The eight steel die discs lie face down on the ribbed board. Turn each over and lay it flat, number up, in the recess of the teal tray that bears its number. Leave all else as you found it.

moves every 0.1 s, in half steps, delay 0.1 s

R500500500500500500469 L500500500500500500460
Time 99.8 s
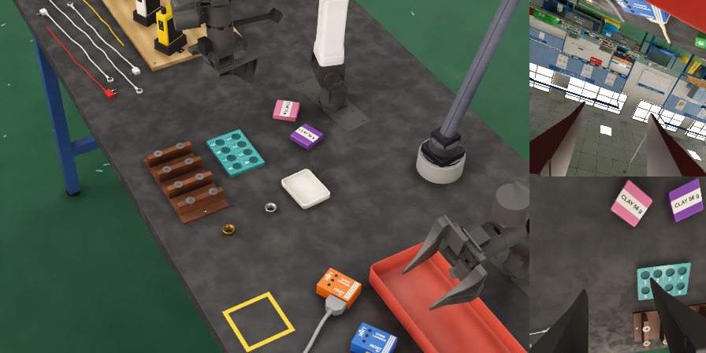C546 R489810632501600499555499417075 L563807476415515450552517416075

R493494495499502506500 L495496503496504499460
R480486487498504514500 L491488509490510499460
R469478479497506524500 L484480514484516496465
R455470473495510532500 L477472517480522495500
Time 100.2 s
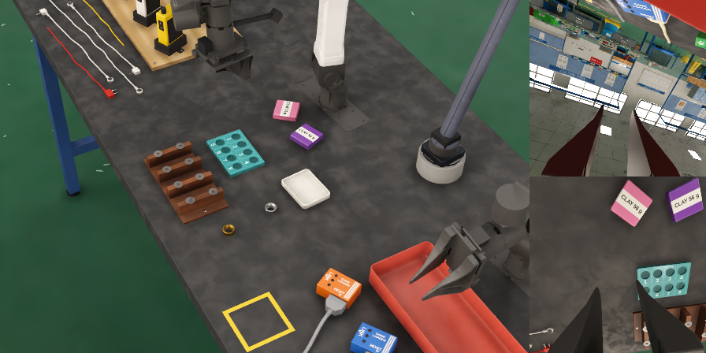C546 R489810632501600499555499416044 L563808476414515451551516416022

R432466454494510542500 L466462527472530496500
R407468430489512551500 L454448538466536495500
R388482409486514555500 L444442550460542496500
R378504393482514554500 L438436562456544498500
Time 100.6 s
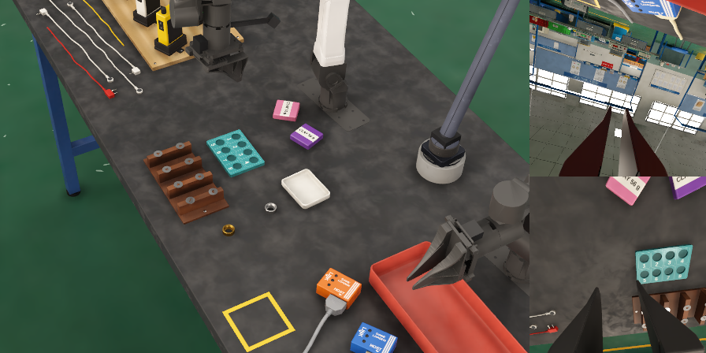C546 R482808626488599497553504415044 L560806479410515459542507410016

R375524389480514552500 L434430565454544499500
R371542386479514547500 L432424567451544505500
R371554386475514549500 L430422567450542509500
R377560389473512549500 L432424567448540513500
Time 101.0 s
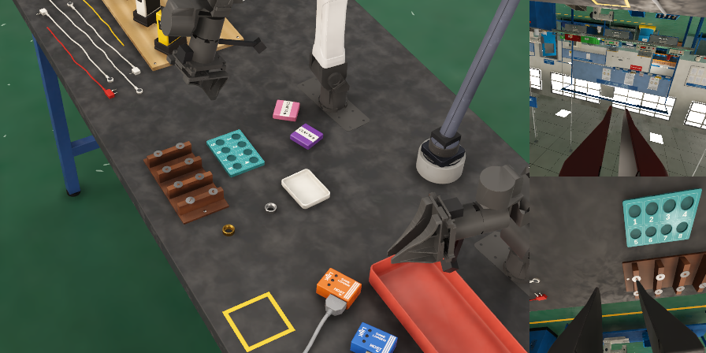C546 R468810612467594489549507413044 L551800490403513478521491403016

R391556399468512550500 L436430567450540513500
R407538414466510552500 L437436570449538515500
R432532438465508547500 L439438570449538517500
R465534463468506536500 L439442574451538519500
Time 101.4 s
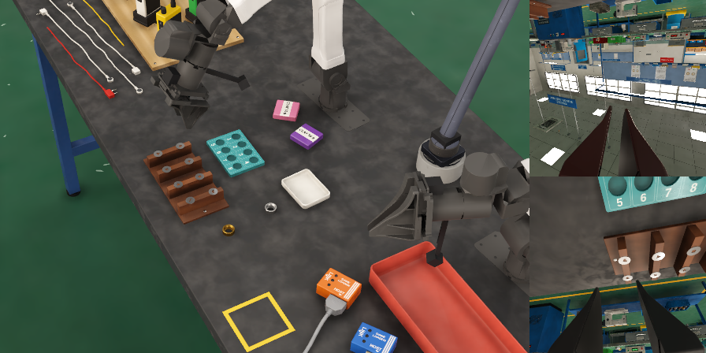C546 R457819600450585480545505411044 L543795501400509497501473404016

R484526482474504525500 L440446576450540521500
R492506487 L442446580452540523500
L443446585454542526500
L445446589454542528500
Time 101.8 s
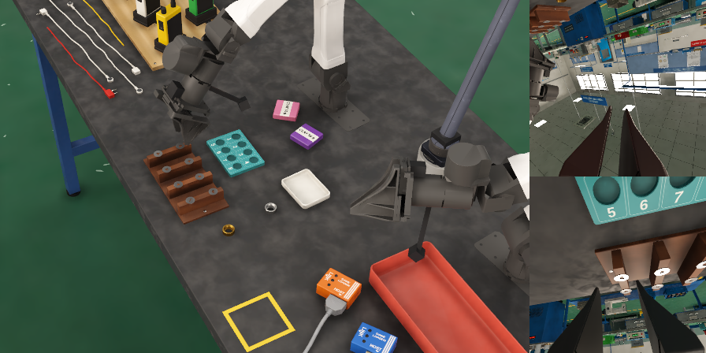C546 R456827598444579475543502410044 L536793512401507514485456411016

L444446591455542530500
L447448589455542532500
L448452591457544534500
L450456592456544536500
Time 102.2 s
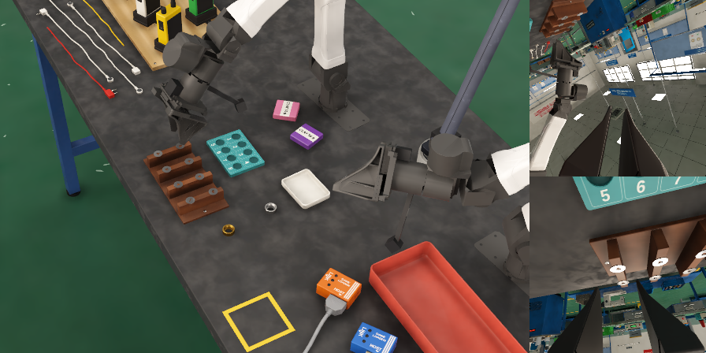C546 R454825597441576473543501410044 L529792524405505531472441424016

L452460596458544538500
L455462599460544539500
L455464601462544541500
L457466599463544543500
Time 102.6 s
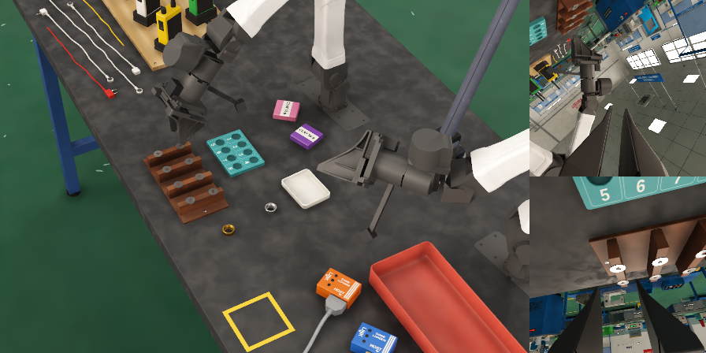C546 R454825597441576473543501410044 L523792536412503548465427442016

L457470599465544545500
L461476599465544545500
L465482602467544548500
L469484603469544548500
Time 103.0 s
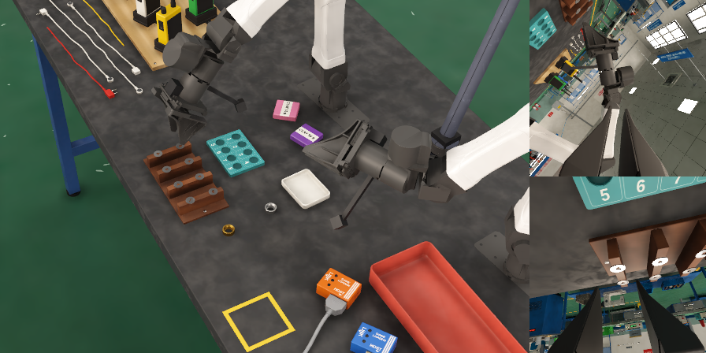C546 R454825597441576473543501410044 L518792547421501562465417457016

L473488603470544550500
L475494603472546551500
L480498598472546551500
L483502588475546549500
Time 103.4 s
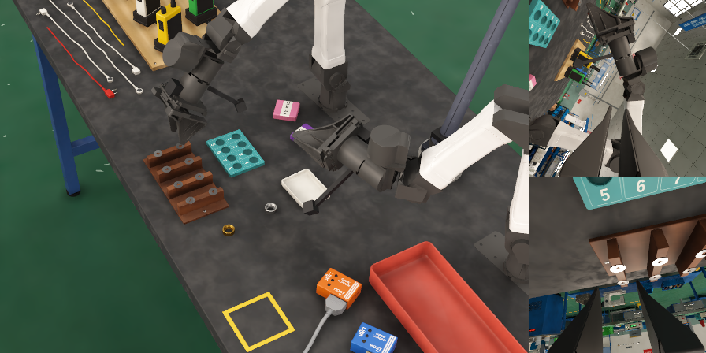C546 R454825597441576473543501410044 L513795561436500577473407477016

L484502568479540545500
L482502542484532540500
L484498524487524532500
hold
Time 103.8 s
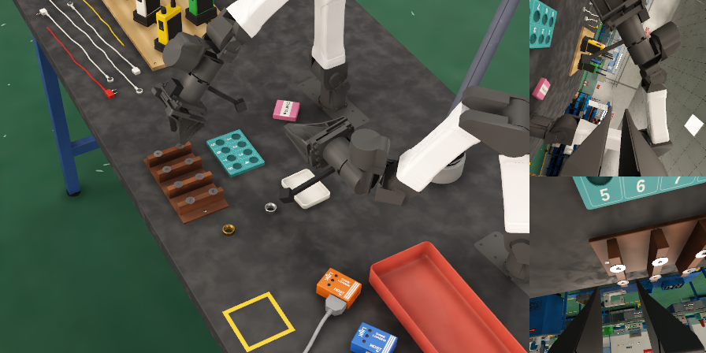C546 R454825597441576473543501410044 L509799570449499586484402489016

hold
hold
hold
R495492493493504509500 L492490499
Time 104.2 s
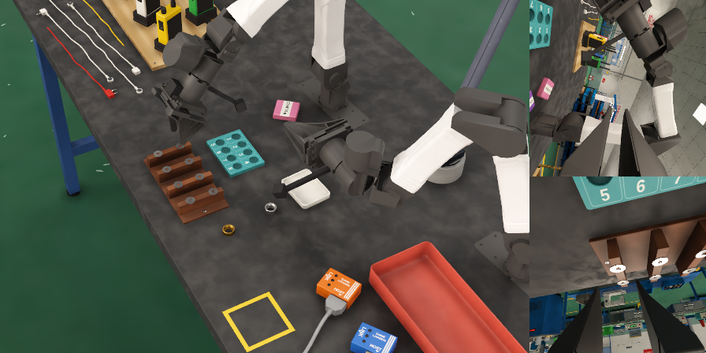C546 R454825597441576473543501410044 L509799571453499588489401492016

R491500493494506513500
R495524491496508512500
R501546496499508506500
R507550495499508504500
